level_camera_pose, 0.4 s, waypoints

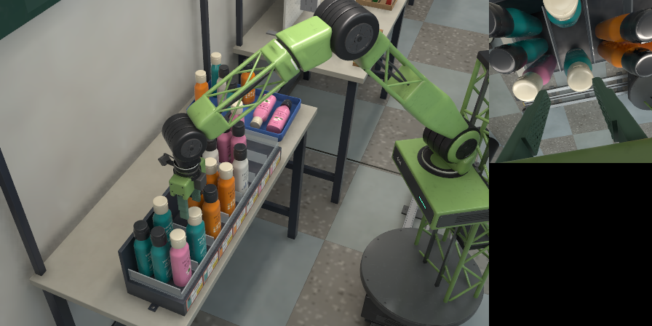R -142 1094 1041, 0 100 0, 39 0 92, 58. Base. Camera 1374, 0 67 74, 100 0 0
R464774510500600500539500592058 B500500500

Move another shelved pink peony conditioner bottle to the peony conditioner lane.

R457774493500600500533500594058
